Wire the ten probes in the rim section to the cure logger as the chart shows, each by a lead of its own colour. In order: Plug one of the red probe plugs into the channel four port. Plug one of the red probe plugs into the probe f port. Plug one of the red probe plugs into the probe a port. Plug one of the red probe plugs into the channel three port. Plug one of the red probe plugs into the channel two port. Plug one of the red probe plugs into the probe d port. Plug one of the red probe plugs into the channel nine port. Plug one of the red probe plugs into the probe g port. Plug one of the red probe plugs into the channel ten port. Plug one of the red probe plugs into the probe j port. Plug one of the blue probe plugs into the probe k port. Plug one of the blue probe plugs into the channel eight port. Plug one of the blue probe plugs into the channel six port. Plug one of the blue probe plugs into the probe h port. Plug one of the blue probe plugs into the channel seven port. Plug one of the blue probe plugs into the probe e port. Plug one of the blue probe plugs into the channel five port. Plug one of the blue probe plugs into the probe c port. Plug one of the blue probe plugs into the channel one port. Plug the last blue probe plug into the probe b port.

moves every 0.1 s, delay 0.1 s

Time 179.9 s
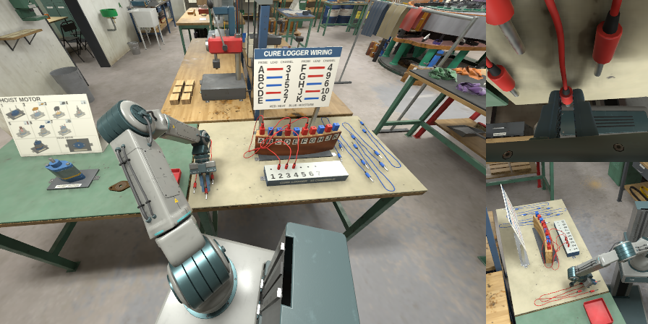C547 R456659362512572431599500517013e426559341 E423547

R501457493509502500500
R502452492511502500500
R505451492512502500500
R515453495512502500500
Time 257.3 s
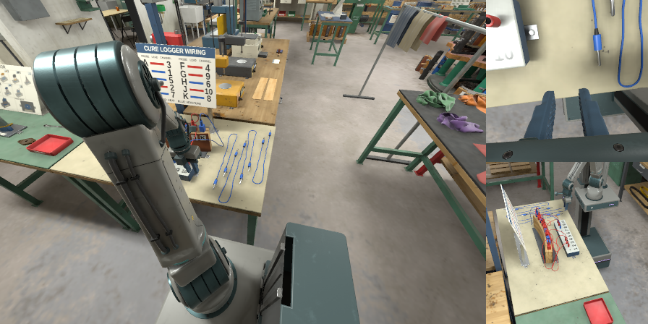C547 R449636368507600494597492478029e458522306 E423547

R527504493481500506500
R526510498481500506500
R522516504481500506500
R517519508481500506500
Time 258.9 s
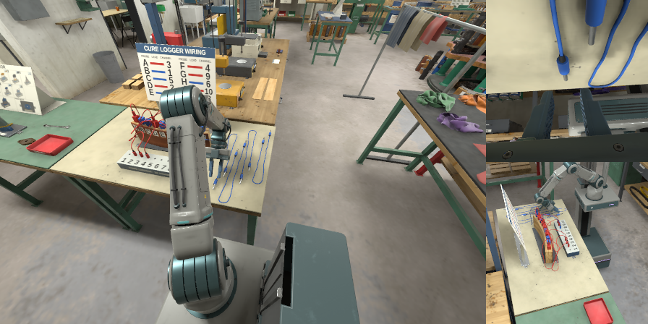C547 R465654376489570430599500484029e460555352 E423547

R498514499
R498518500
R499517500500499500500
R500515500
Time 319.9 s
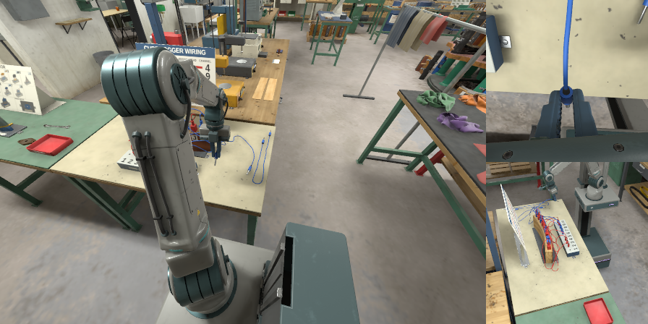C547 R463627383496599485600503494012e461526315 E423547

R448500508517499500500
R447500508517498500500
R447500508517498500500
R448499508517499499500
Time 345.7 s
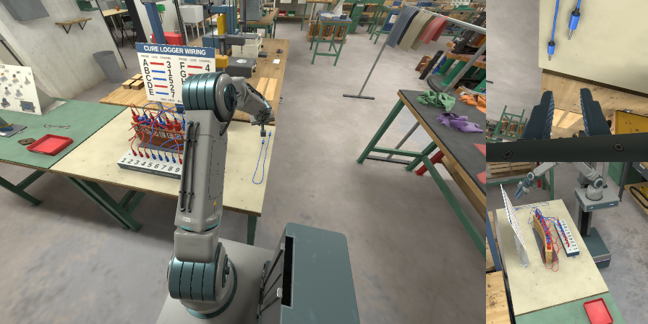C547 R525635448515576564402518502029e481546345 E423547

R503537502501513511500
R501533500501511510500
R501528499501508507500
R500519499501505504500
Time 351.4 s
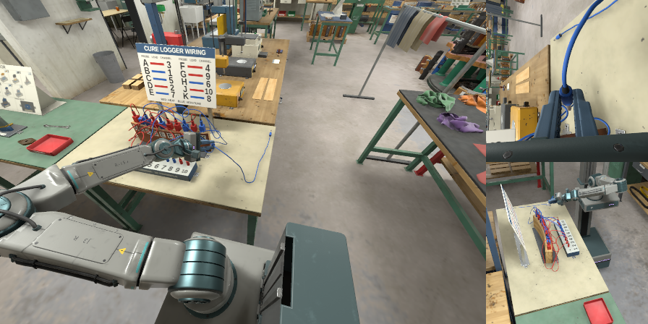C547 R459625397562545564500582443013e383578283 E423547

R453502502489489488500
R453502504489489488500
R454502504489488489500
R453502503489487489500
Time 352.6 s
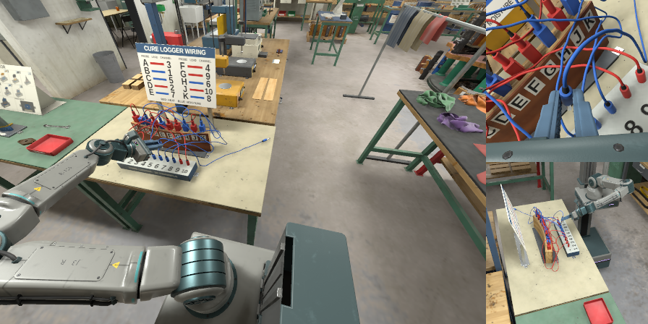C547 R400626401543551575567538436013e383579270 E423547

R457501503492483493500
R456501503492483493500
R457501503493483493500
R457501503494483494500
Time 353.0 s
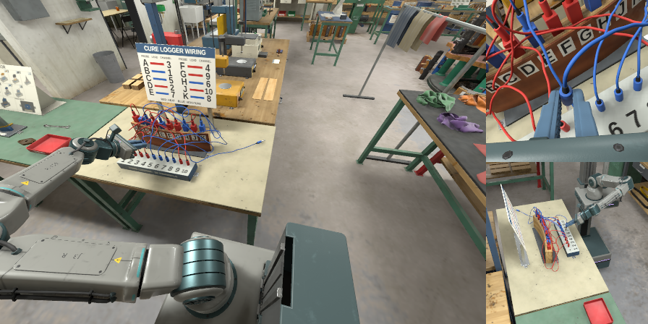C547 R382626402530555578585523452013e385574273 E423547

R458501503494482494500
R459502503494482494500
R459503504495482494500
R460507507496482494500
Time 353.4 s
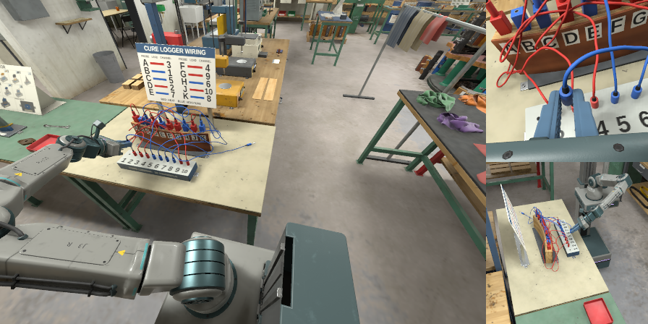C547 R364627403515560579596511474013e387569278 E423547

R464512511496482494500
R473521517496482495500
R483526520497484495500
R494526519498488497500
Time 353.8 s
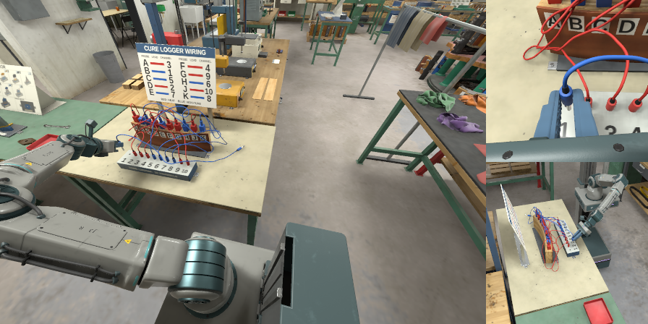C547 R352635410501563578600502498013e388569289 E423547

R500521514499493498500
R502512508
R501504502500499500500
hold
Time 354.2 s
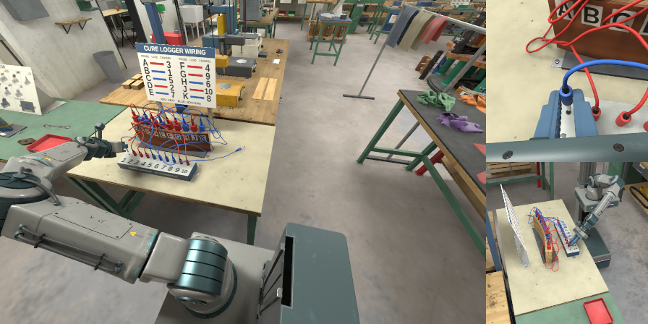C547 R352641414497564577600500504013e388570295 E423547

hold
hold
R499505501
R498508501
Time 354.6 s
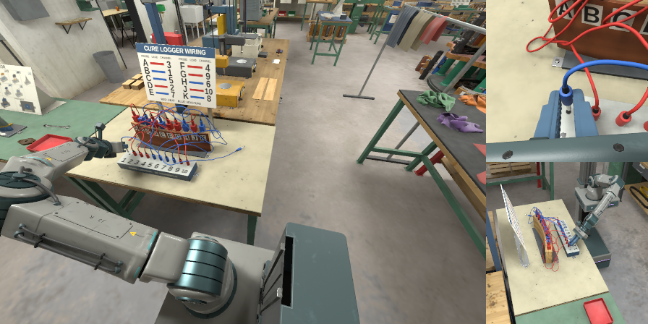C547 R352641414496564577600500505013e388570295 E423547

R498509501
R499508500
R500509500
R500512500
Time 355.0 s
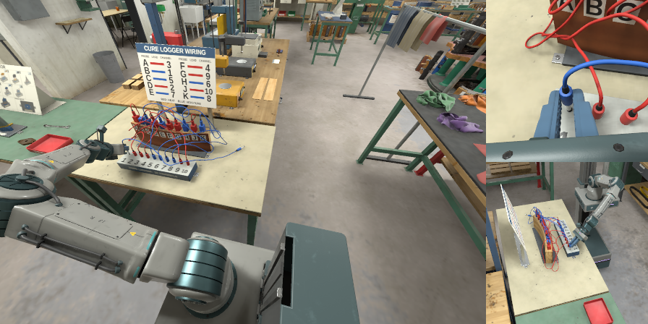C547 R352645414496564577600500504013e387573295 E423547

R500516500
R500518500
R500522500
R500522500499500500500
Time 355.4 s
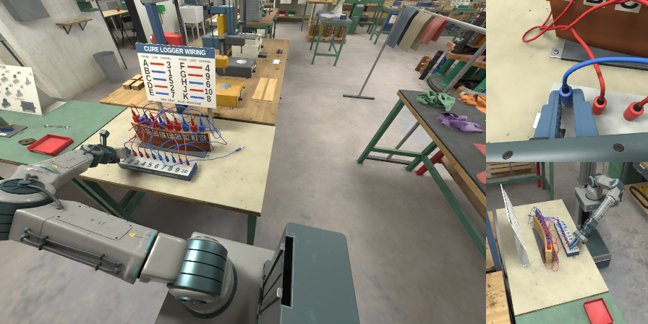C547 R351650414496562578600500505013e384577295 E423547

R500521500
hold
R500505501
R500500501
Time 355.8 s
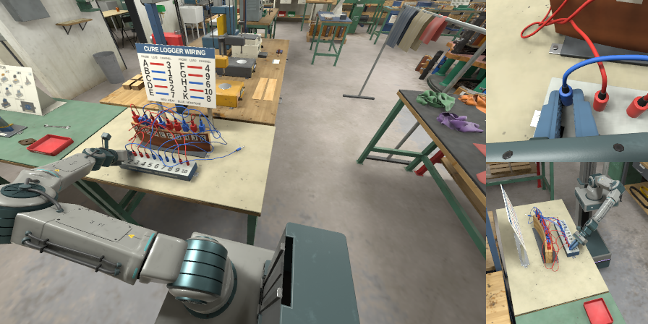C547 R351652414496562578600500505013e384579295 E423547

R500499501
hold
hold
R500499500500500500510
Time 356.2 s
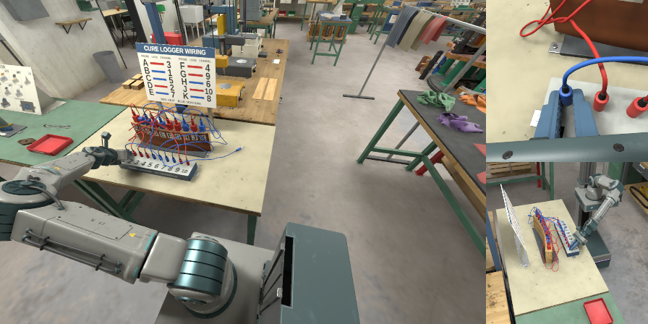C547 R352652414496563577600500505013e385577295 E423547

hold
hold
hold
R501497495
R502490487
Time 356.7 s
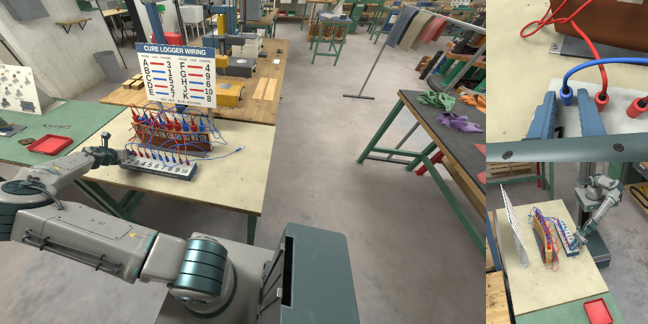C547 R352652414496563577600500505023e385577294 E423547

R507482477499497498500
R515477471497494494500
R527477473496492490500
R537482479495490488500
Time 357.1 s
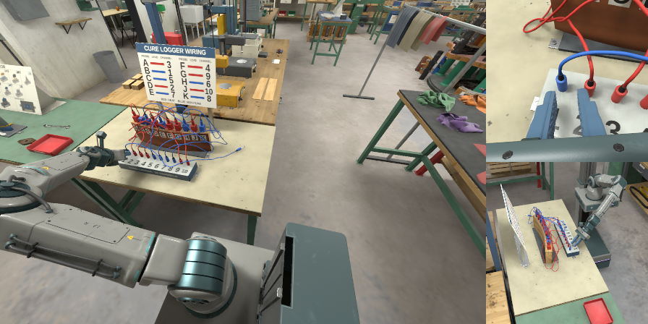C547 R356644404495565576599495511023e390563287 E423547

R544487487494488486500
R548490494494488486500
R548492497493488486500
R548493498493488486500
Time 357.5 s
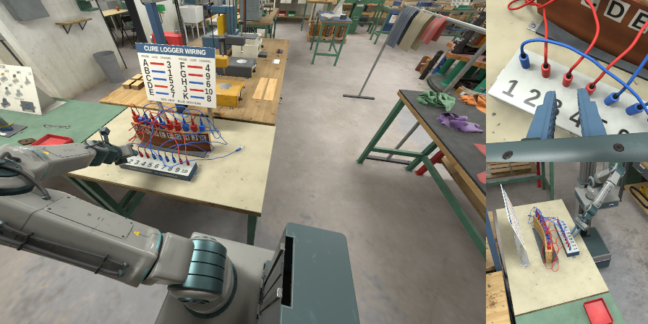C547 R375639399496572569593477528023e404546290 E423547

R549492498494488486500
R549493497494488486500
R548493497494488486500
R548493498494488486500
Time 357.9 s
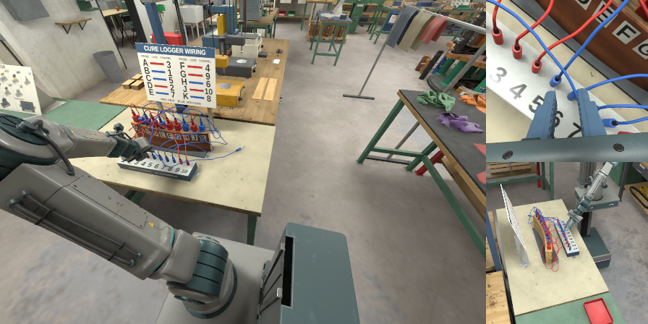C547 R395636398500578562580463547023e419535296 E423547

R548493498494488486503
R548492498494489486500
R548492498494489486500
R548493498494488487500
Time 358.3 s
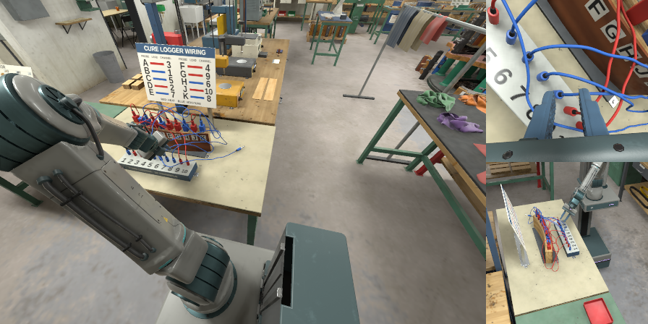C547 R416633397506583556562453563026e434528300 E423547

R548493499494488487500
R548492499494488486500
R547493498494488486500
R548493498494488486500
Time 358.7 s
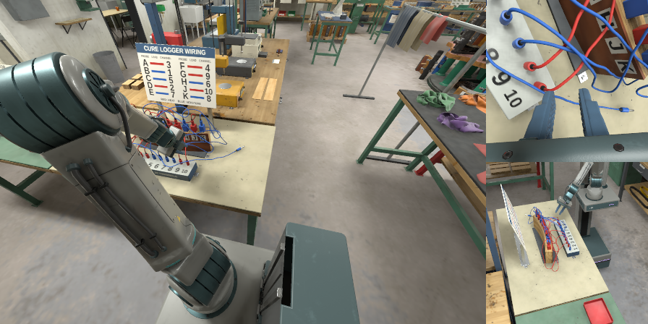C547 R436630396513586550539449577026e446523301 E423547

R548493499494488486500
R548492499494488486500
R547493501494488486503
R547493505495488486500
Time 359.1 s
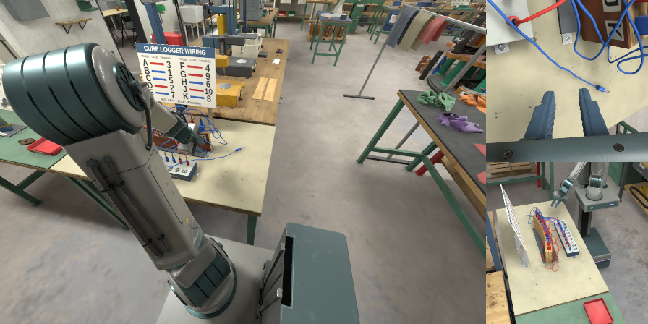C547 R457627396522586545514451586026e454521301 E423547

R545495512495489486500
R542496520494489486500
R537499529494488486500
R531501537494488486500
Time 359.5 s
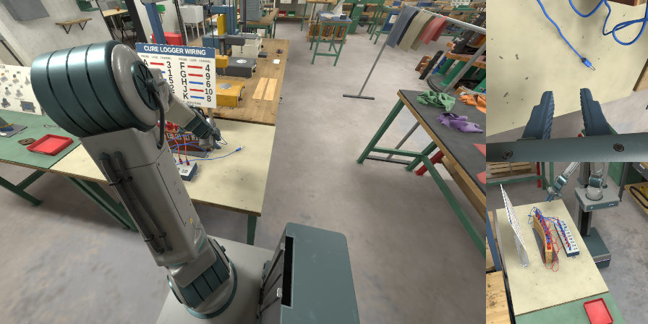C547 R475624402532585543490458590029e456523308 E423547

R525503541495488486500
R521504544495488486500
R519508543495487486500
R517515541494487487500
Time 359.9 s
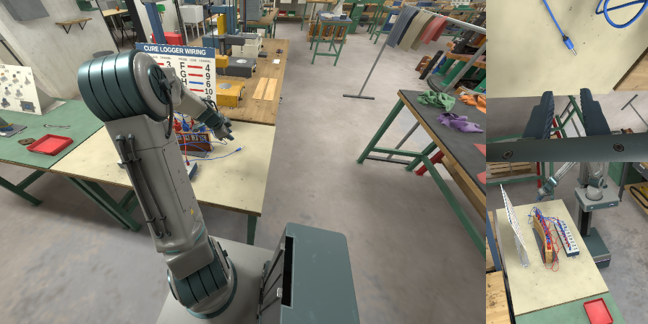C547 R486626419541581542466471589029e453531324 E423547

R514526534495488487500
R510536525495488486500
R505541515495488486500
R501542507495488487500
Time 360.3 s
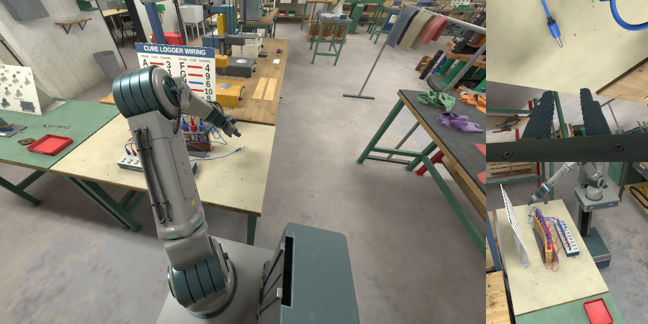C547 R492638432549576543446488583029e448544338 E423547

R500538502496490490500
R499531500498494493500
R499519499499497496500
R499508499
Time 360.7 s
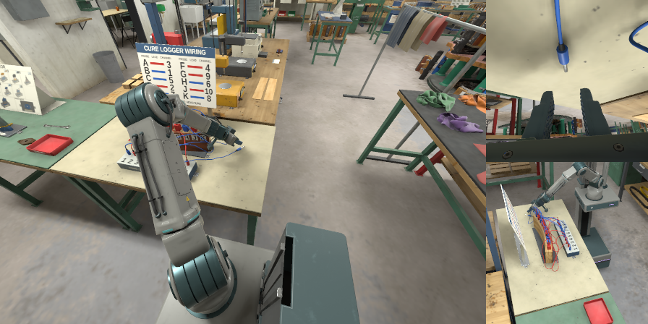C547 R492653433554571545436500577029e438554344 E423547

hold
hold
hold
R501508500
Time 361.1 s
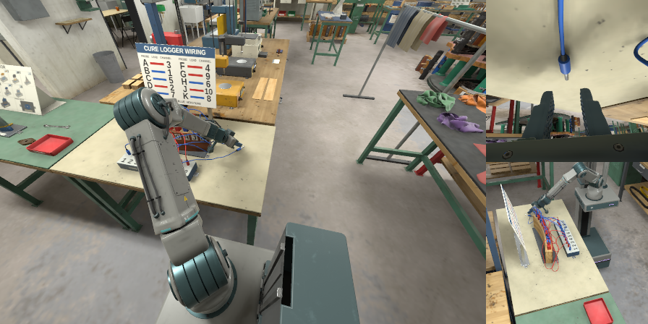C547 R492654433554571545435500576029e438554344 E423547

R502515500
R502519501501500500500
R501518500
R500515499
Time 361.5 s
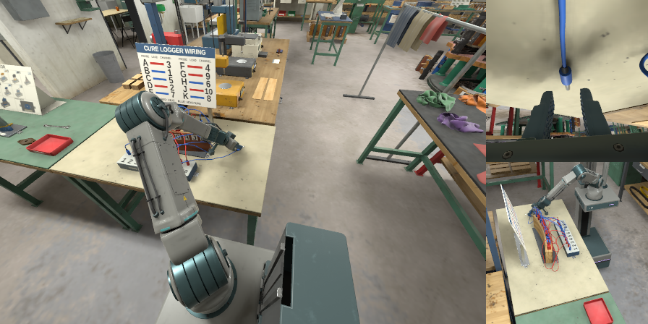C547 R492660434554571546435500576029e435560347 E423547

R500511500
R500506500
hold
hold
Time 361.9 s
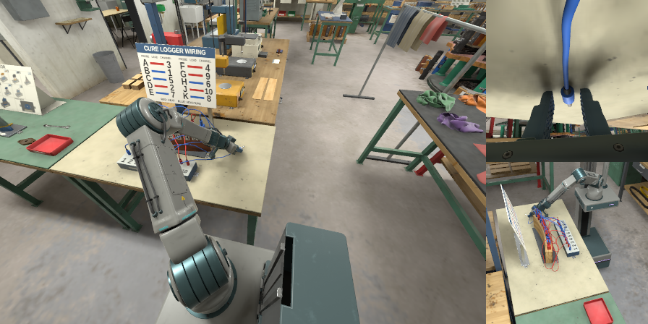C547 R492664434554571546435500576029e433563348 E423547

R500500500500500500472
hold
hold
hold
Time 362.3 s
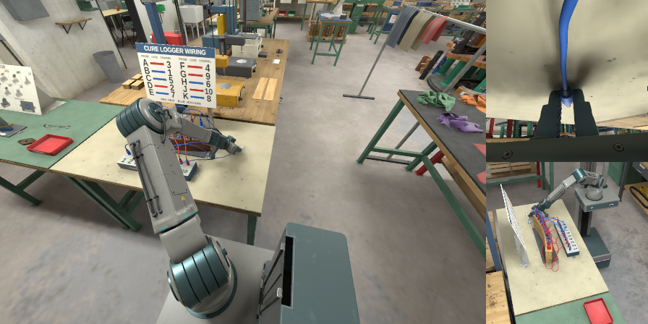C547 R492664434554571546435500576013e433563348 E423547

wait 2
R500488500500501501500
R500474500501503503500
R500461500503506507500
R501454500504510510500
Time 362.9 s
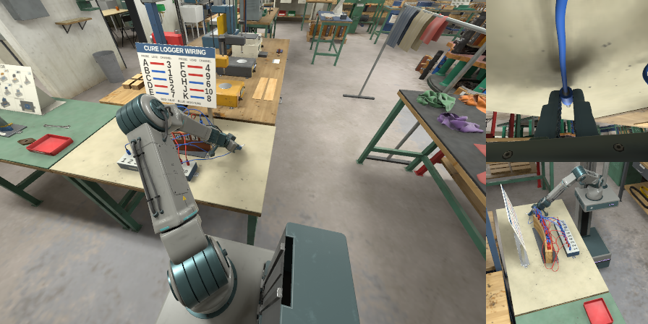C547 R492657434553572545438497578013e440554345 E423547

R500450500505512512500
R499449499506513513500
R497448498506513514500
R495449497506513514500
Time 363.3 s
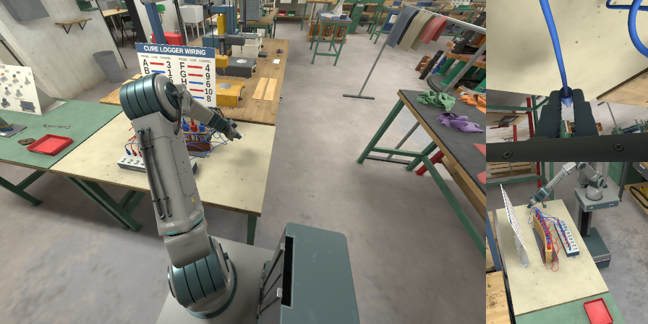C547 R492636433548577542455480587013e453539335 E423547

R492450497506513514500
R488451495505514513500
R485451494505514513500
R481454493506513513500
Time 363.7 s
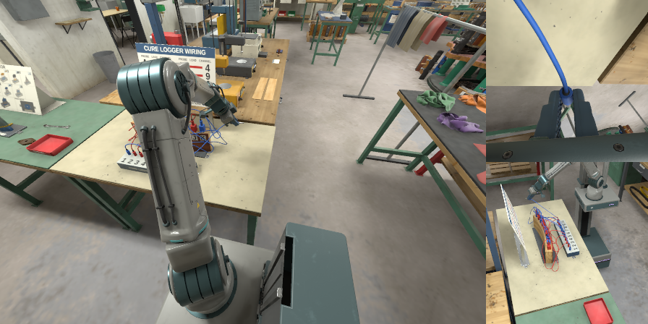C547 R488615431540582540478466591013e459531325 E423547

R473459495506513514500
R464466497506513514500
R457477500505513513500
R452486502505513513500
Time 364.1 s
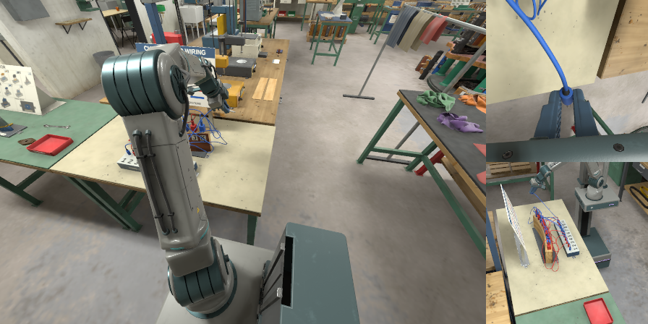C547 R475598429530586542503455589013e459528319 E423547

R450494504506514514500
R449499505506514514500
R449501506506513514500
R448501506506513513500
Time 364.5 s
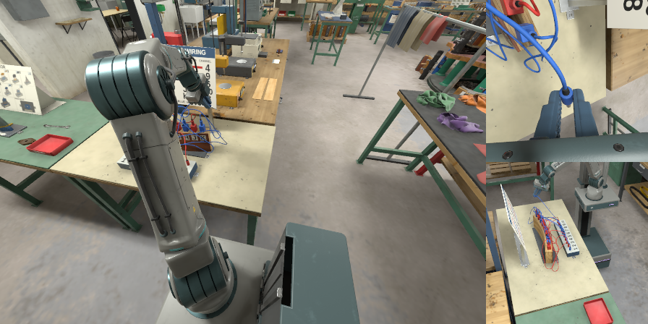C547 R454596431522587543530452582013e452529320 E423547

R448501505506513513500
R448500505506513514500
R449500505506513514500
R449500506506513514500
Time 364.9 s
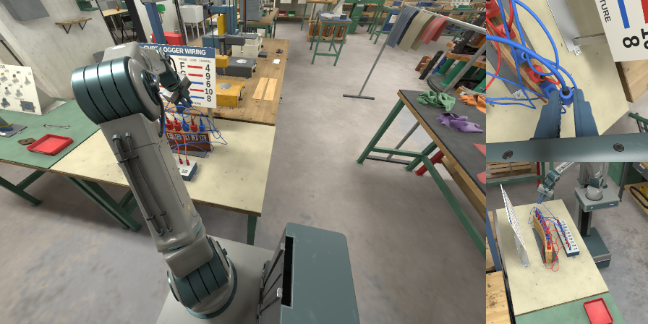C547 R432596433514587548554453570013e445532321 E423547

R448501506506513514500
R448501506506513514500
R448501505506513514500
R448500505506513513500
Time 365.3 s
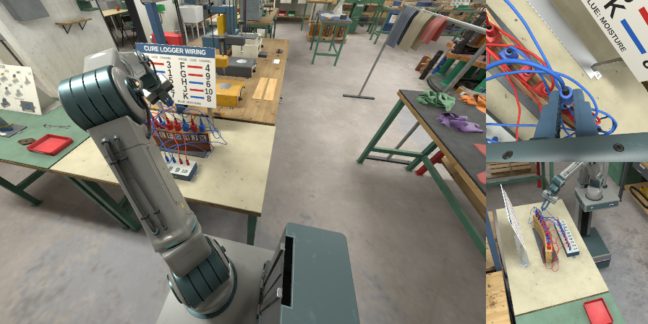C547 R410597436506584553575461553013e435537323 E423547

R448500506506513513500
R448500506506513514500
R448500506506513514500
R448501506506513514500
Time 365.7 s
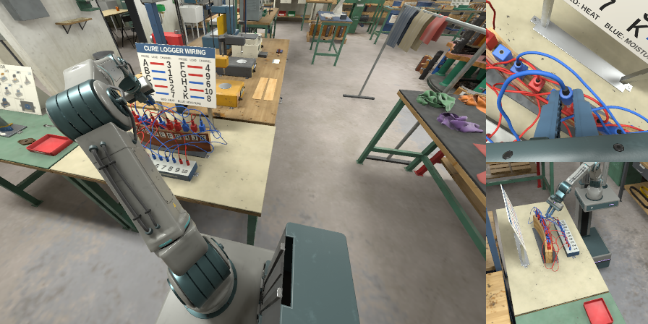C547 R388597438501580560590474534013e424545324 E423547

R450506509507513513500
R454511514507513513500
R465521519506512513500
R477528523505510512500
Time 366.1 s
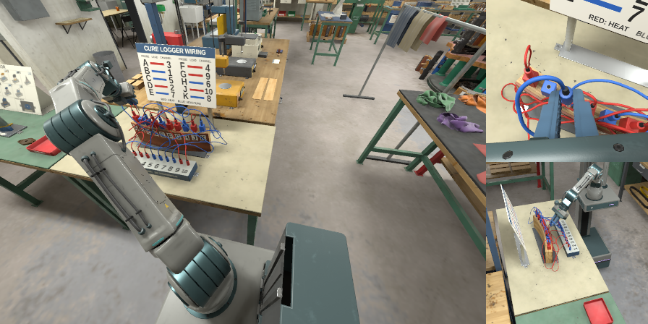C547 R368600443498574567599490514013e413558329 E423547

R491527522504507508500
R499521516502504505500
R501511508
R501503503
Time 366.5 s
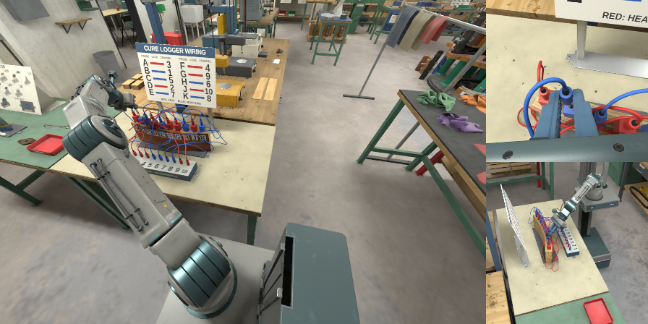C547 R364610450497571570600500504013e410567334 E423547

hold
hold
R501505499
R502510498
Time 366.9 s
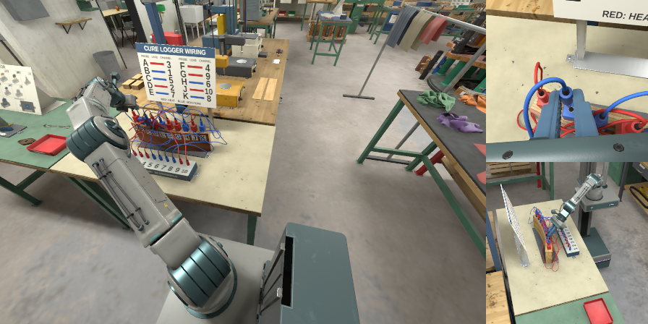C547 R364611451497571570600500504013e410567334 E423547

R502510499501501500500
R501508500
R500510500500500500500
R500511500
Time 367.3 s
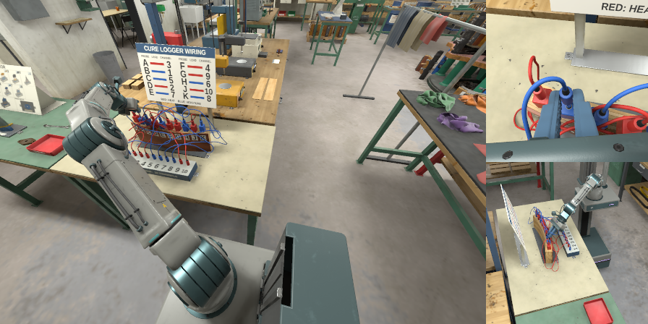C547 R365615451497571571600500504013e409567333 E423547

R500507500
hold
hold
R500509500
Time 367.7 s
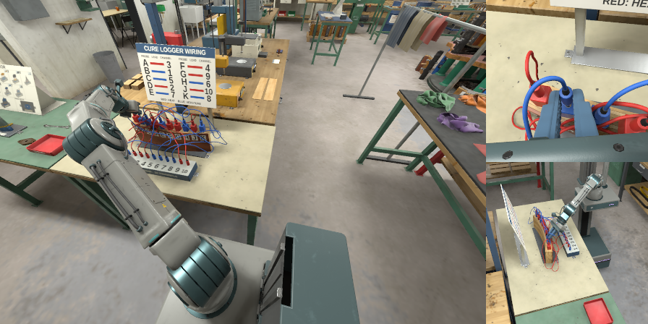C547 R365617451497570571600500504013e409567333 E423547

R500517500
R500522500
R500522499
R500522500
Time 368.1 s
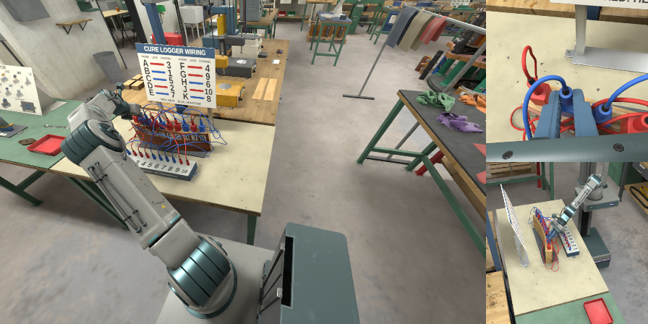C547 R364621451497569572600500504013e407568332 E423547

R500513500
R500506500
R501502500
R501501500
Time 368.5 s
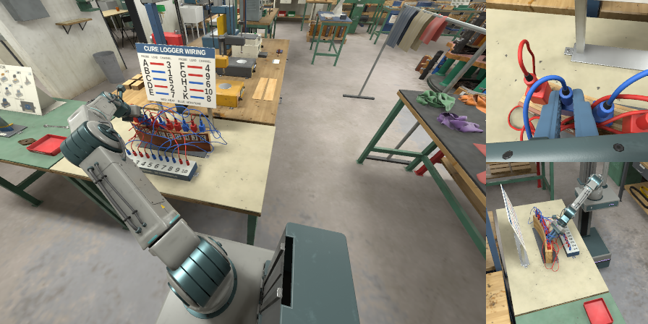C547 R364622451497569572600500504013e408568332 E423547

hold
hold
R500501500499500500510
hold
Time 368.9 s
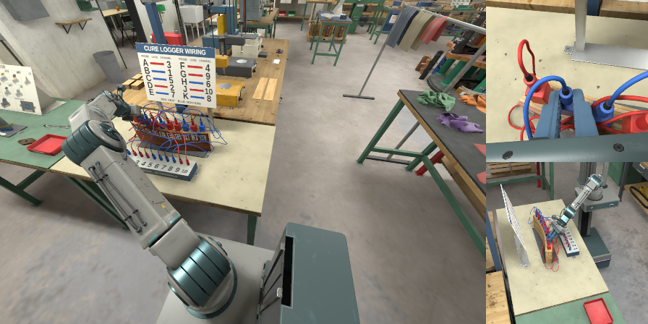C547 R365622451497570571600500504013e408568332 E423547

hold
R501499500
R501497494
R501493484
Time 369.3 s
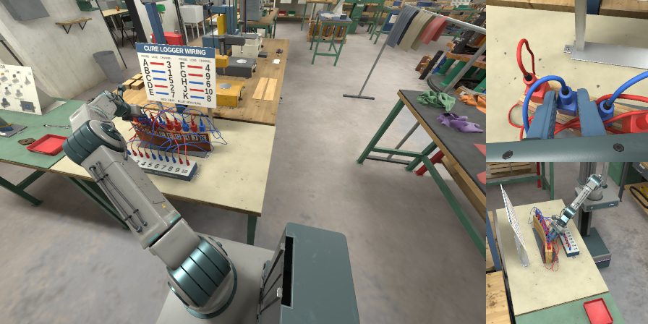C547 R365622450497571571600500504023e408568332 E423547

R500487472499500500500
R499483461498500500500
R496481454497500500509
R492481451496500499500
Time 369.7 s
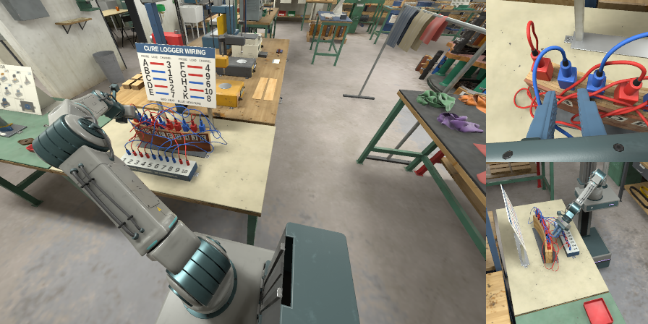C547 R364616435497572569600501504032e408555319 E423547

R486482451495501499515
R479484453494501499500
R474485454494500499513
R470486457495500499500
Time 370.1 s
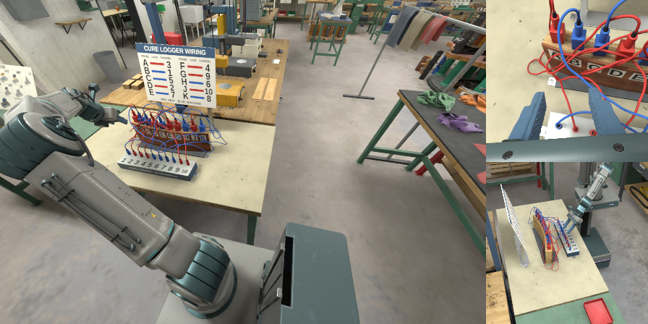C547 R356609415498577564600500504060e408548307 E423547

R469488459495500500511
R470489462495500500500
R475490468496500500500
R480492475497500500500
